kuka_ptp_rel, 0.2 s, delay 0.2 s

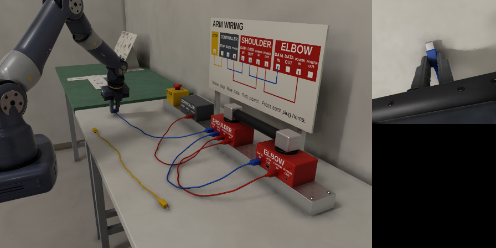R joints -40 54 74 26 43 -74, 453 414 29, -4 35 -94, 99 11 0, 15. Torso joints 529. Base. Camera 171 -921 467, 40 84 -36, 90 -43 0

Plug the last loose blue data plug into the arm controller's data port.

PTP_REL {A1 3.06, A2 -4.28, A3 3.19, A4 -2.99, A5 -2.14, A6 12.03}
GRIP(0.0)
